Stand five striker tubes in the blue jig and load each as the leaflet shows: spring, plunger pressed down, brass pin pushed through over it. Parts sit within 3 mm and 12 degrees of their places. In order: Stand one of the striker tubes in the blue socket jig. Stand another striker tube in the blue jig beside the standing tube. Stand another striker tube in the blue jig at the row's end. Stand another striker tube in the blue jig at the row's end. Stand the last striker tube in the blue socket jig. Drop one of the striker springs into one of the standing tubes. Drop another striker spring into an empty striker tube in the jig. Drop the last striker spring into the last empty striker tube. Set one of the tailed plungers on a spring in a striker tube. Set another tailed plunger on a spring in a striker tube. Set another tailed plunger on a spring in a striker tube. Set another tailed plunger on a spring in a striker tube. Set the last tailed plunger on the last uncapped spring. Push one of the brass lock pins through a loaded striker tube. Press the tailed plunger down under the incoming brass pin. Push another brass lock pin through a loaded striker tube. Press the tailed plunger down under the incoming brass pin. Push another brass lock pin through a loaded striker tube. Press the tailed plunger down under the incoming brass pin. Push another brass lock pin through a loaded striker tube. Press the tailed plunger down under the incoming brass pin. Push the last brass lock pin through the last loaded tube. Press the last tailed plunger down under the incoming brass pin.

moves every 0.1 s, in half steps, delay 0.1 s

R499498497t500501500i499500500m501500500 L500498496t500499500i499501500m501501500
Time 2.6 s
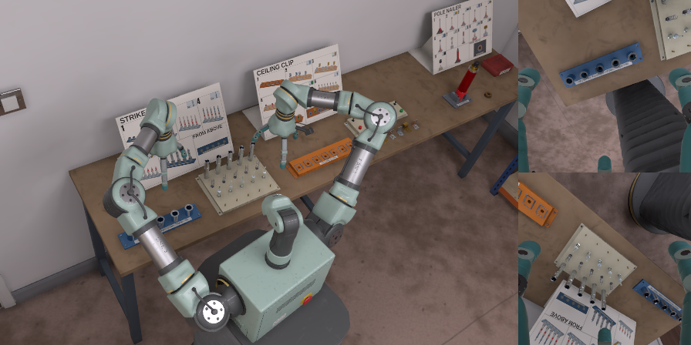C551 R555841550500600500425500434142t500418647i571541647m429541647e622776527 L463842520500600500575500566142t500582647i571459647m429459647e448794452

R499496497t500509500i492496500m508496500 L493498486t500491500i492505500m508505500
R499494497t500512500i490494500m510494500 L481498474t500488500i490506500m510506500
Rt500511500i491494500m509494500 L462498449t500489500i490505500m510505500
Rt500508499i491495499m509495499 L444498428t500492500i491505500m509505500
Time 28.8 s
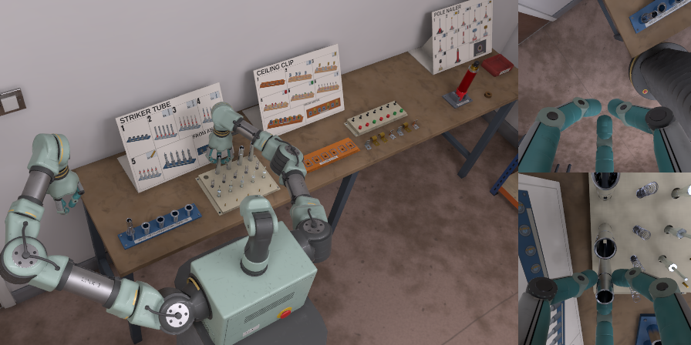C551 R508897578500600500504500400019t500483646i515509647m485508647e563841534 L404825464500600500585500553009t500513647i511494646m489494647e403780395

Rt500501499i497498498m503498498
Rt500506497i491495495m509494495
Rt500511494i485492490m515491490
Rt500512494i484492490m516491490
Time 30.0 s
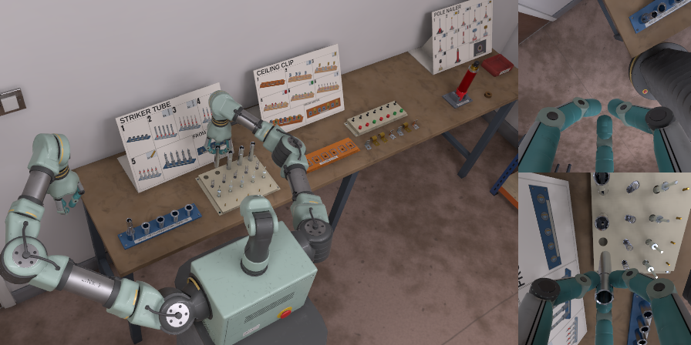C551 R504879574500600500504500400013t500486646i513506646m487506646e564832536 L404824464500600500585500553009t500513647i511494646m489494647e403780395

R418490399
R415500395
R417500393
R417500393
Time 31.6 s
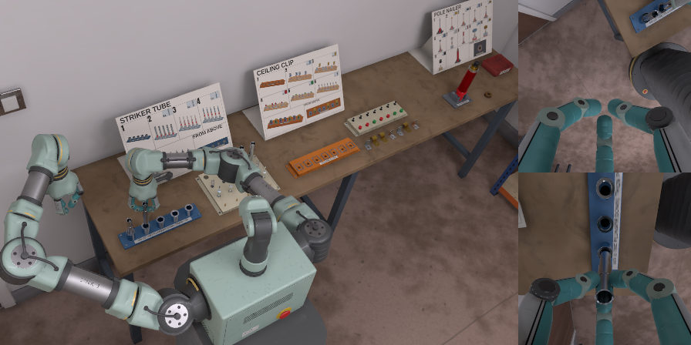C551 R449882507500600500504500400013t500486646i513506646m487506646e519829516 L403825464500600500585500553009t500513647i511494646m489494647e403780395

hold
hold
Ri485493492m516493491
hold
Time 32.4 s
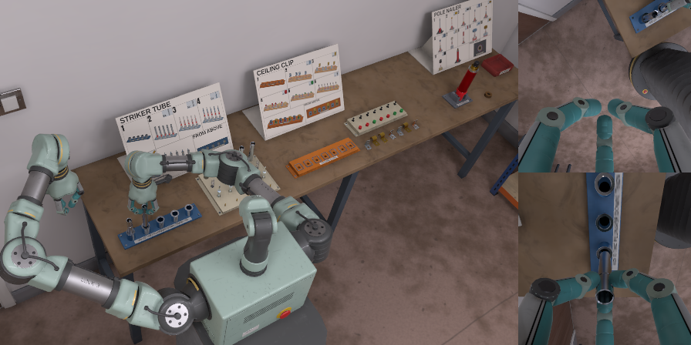C551 R448884506500600500504500400013t500486646i513507646m488507646e519832515 L403825464500600500585500553009t500513647i511494646m489494647e403780395

R503498499
R501500498
R504502498502502501500
R504504498
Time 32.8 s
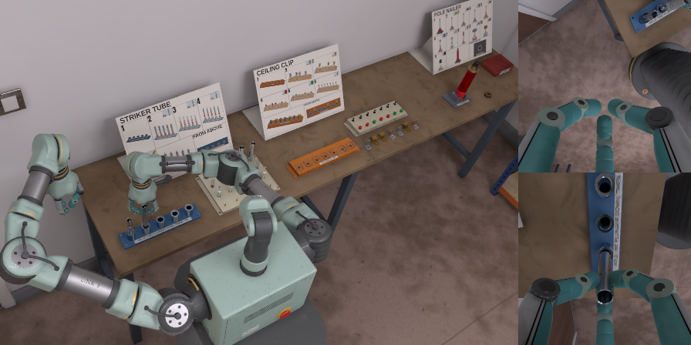C551 R448885506500600501503501400013t500486646i513507646m488507646e518831515 L404825464500600500585500553009t500513647i511494646m489494647e403780395

R503506499
R503508499i485494492m515491491
R503516499
R504522498
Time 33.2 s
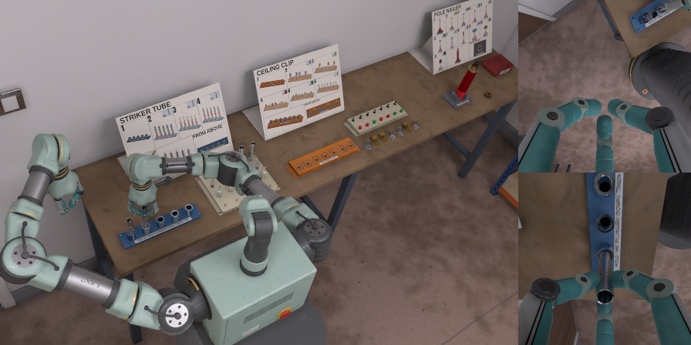C551 R448887507500600502502502400013t500486646i513507646m488507646e519833515 L404825464500600500585500553009t500513647i511494646m489494647e403780395

R504530498
R503534499
R503532499
R503522499
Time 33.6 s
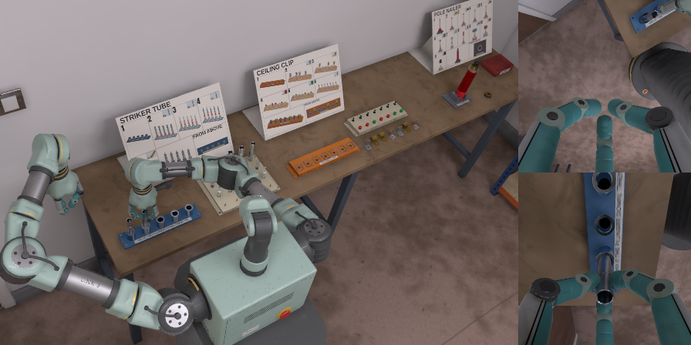C551 R448893506500600502502502400013t500486646i513507646m487507646e519836514 L404825464500600500585500553009t500513647i511494646m489494647e403780395

R504512498
hold
hold
hold
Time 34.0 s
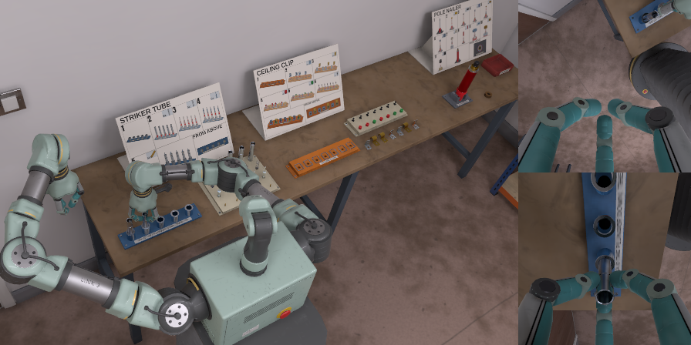C551 R448895506500600502502502400013t500486646i513507646m487507646e519839514 L404825464500600500585500553009t500513647i511494646m489494647e403780395

Rt500508496i489495494m512494493
Rt500503499i496498498m504498498
Rt500499500i501500500m499500500
Rt500498500i502501500m498501500
Rt500497500i503502500m498501500
Rt500496500i503502500m497502500
hold
Ri502501500m497502500
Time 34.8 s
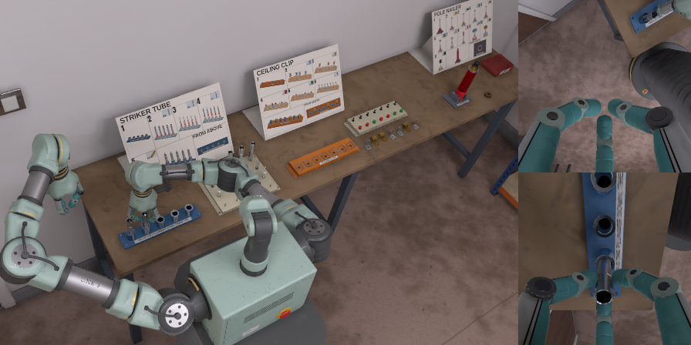C551 R448895506500600502502502400021t500481646i517509646m484509646e519839514 L404825464500600500585500553009t500513647i511494646m489494647e403780395

hold
hold
R503494499
R503480499
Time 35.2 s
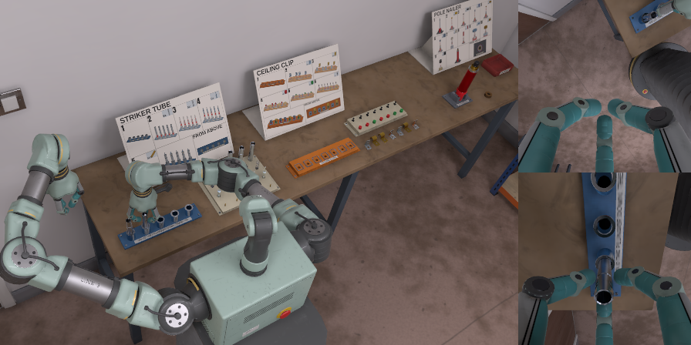C551 R448895506500600502502502400025t500480646i518510646m482510646e519839514 L404825464500600500585500553009t500513647i511494646m489494647e403780395

R504458500
R506428502t500499500i501501500
R512410508
R533414531
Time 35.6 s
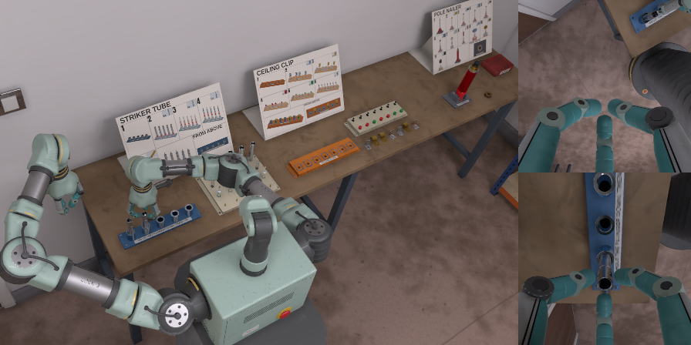C551 R449887507499600502502502400026t500480646i518510646m482510646e519835515 L403825464500600500585500553009t500513647i511494646m489494647e403780395

R557436559t500499500
R578464582m499501500
R588482593e580506549
R592494598
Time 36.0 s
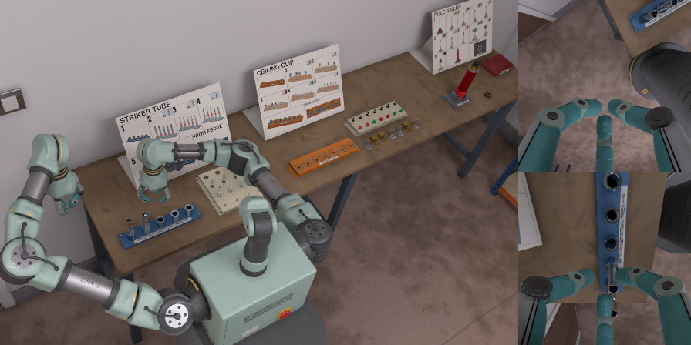C551 R458877517499600502502502400027t500479646i519511646m481511646e527826522 L404825464500600500585500553009t500513647i511494646m489494647e403780395

R592500598498498499500
R590498596
R591498595
R591498595
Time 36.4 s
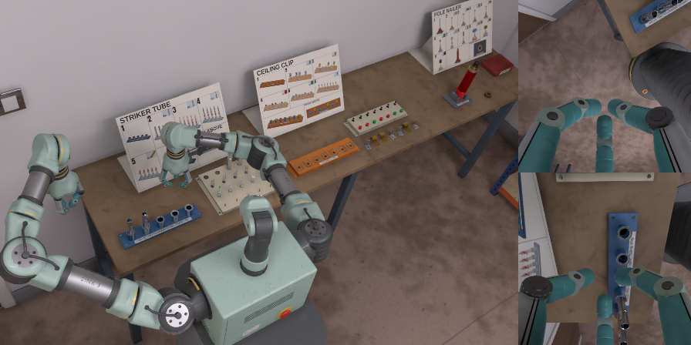C551 R474877535499600501503501400028t500479646i519511646m481511646e542828530 L404825464500600500585500553009t500513647i511494646m489494647e403780395

R591500595
R590500596
R592498598500500500500
R592498598
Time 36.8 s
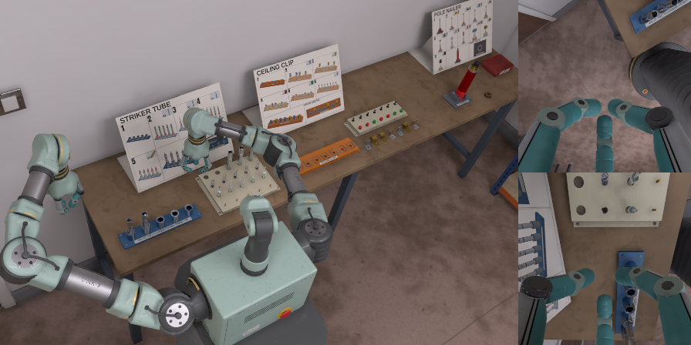C551 R489877552500600501503501400028t500479646i519511646m481511646e556829534 L404825464500600500585500553009t500513647i511494646m489494647e403780395

R591498595
R591500595
R589500594500498500500
R585508589
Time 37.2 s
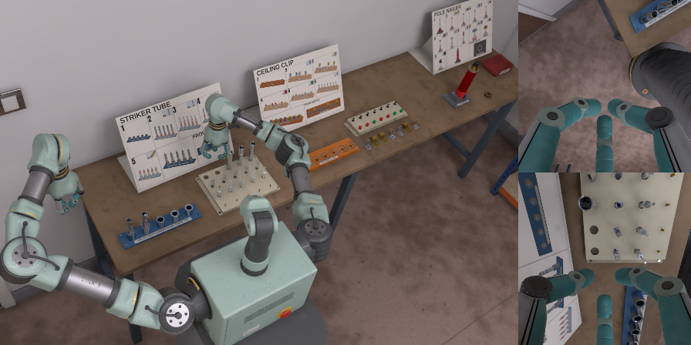C551 R505878570500600500503500400028t500479646i519511646m481511646e566830536 L404825464500600500585500553009t500513647i511494646m489494647e403780395

R578520579
R556540558
R533556533
R514564511
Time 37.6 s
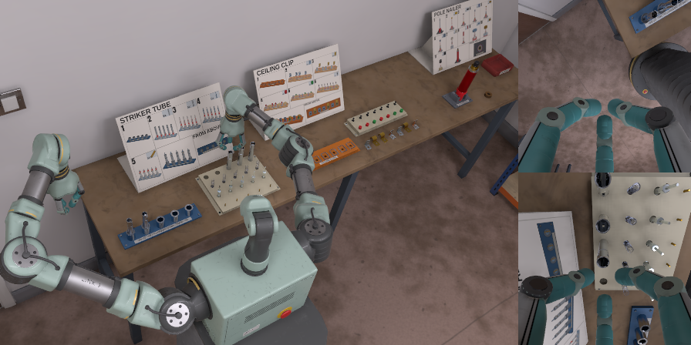C551 R517883583499600500504500400028t500479646i519511646m481511646e570832536 L404824464500600500585500553009t500513647i511494646m489494647e403780395

R506562502
R502554497
R502546497
R502528497500500500500
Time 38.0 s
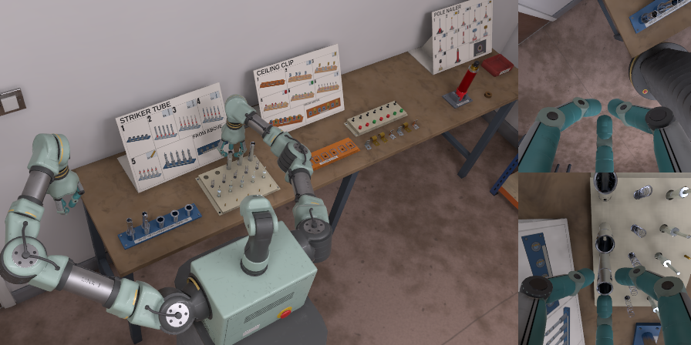C551 R518894585500600500504500400028t500479646i519511646m481511646e569838535 L404825464500600500585500553009t500513647i511494646m489494647e403780395

hold
hold
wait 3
R499496497
R500496496
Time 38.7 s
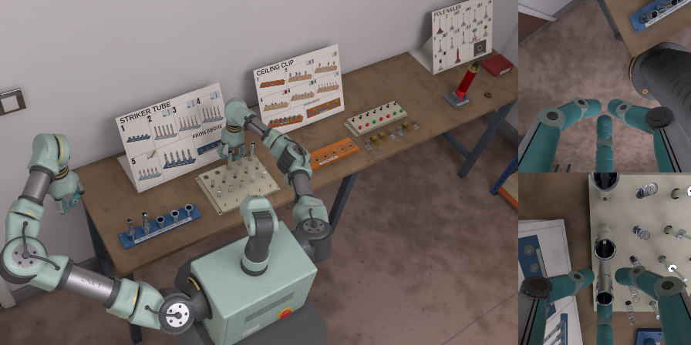C551 R518897584500600500504500400028t500479646i519511646m481511646e569840535 L404825464500600500585500553009t500513647i511494646m489494647e403780395

hold
R500496496
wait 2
Rt500504500i496498500m504498500
hold
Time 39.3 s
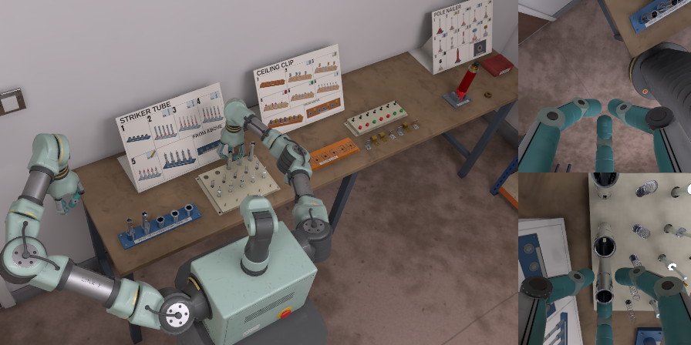C551 R518896584500600500504500400028t500479646i519511646m481511646e569840535 L404825464500600500585500553009t500513647i511494646m489494647e403780395

Rm504498500
Rt500504500i496498500m504498500
Ri496498500m504498500
Rt500504500i496498500m504497500
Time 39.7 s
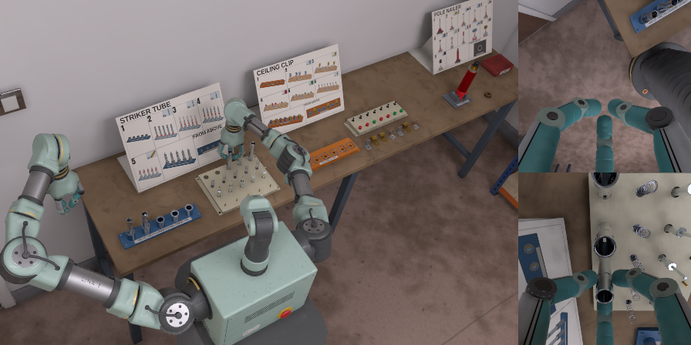C551 R518896584500600500504500400019t500483646i515509646m485509647e569840535 L404825464500600500585500553009t500513647i511494646m489494647e403780395

Rt500499500i500500499m501499499
Rt500504498i494496496m507496496
Rt500509495i488493493m513493492
Rt500513494i484491491m516491491
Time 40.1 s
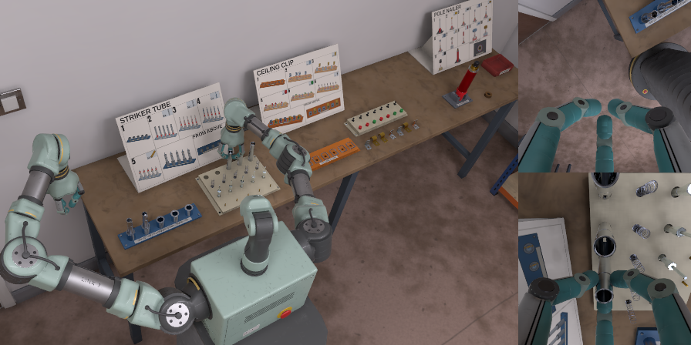C551 R518896584500600500504500400015t500484646i513507646m487507646e569840535 L404825464500600500585500553009t500513647i511494646m489494647e403780395

R504486498
R504468498i486492492
R502442497m515491491
R500416496
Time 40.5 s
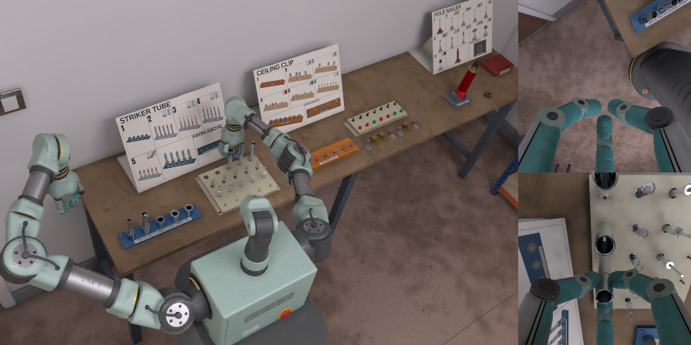C551 R518894584500600500504500400013t500486646i512507645m487507646e569840535 L404825464500600500585500553009t500513647i511494646m489494647e403780395

R489408481
R468416458
R448442430
R429468411
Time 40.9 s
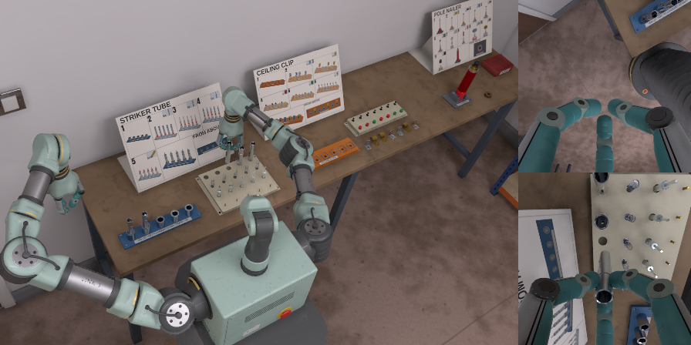C551 R515879580500600500504500400013t500486646i512507645m487507646e570832536 L404824464500600500585500553009t500513647i511494646m489494647e403780395

R422490399
R417498396
R415500395
R417500396
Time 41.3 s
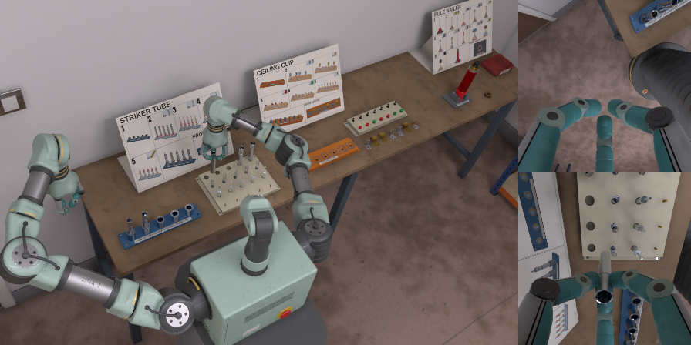C551 R500877563500600500504500400013t500486646i512507645m487507646e566831536 L404825464500600500585500553009t500513647i511494646m489494647e403780395

R417500393
R418500395
R417500396e425504480
R417500396e418504476
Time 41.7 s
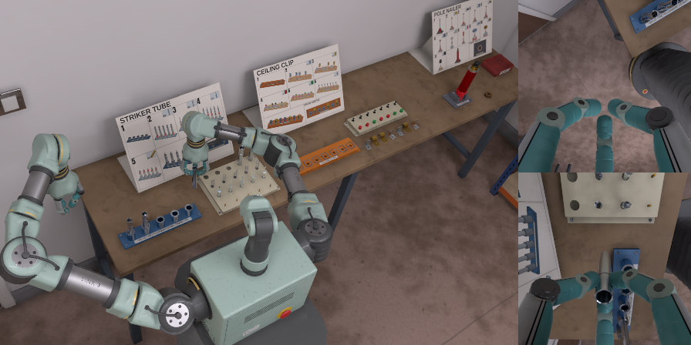C551 R485878544500600500504500400013t500486646i512507645m487507646e556830534 L404825464500600500585500553009t500513647i511494646m489494647e403780395

R417500396e414504471
R418500395
R422502399
R427506407
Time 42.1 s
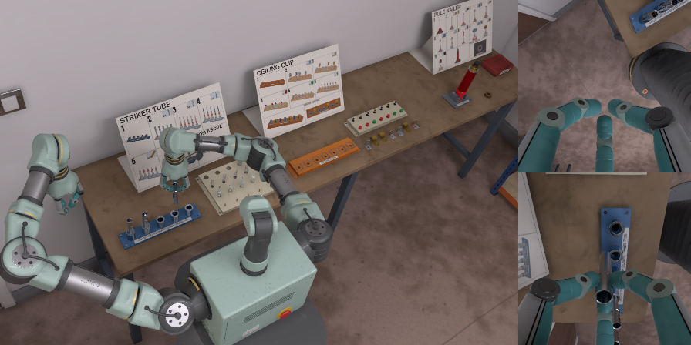C551 R470879526500600500504500400013t500486646i512507645m487507646e542829530 L403825464500600500585500553009t500513647i511494646m489494647e403780395

R444516428
R467528455
R489530481
R500518493i486493493m514490491
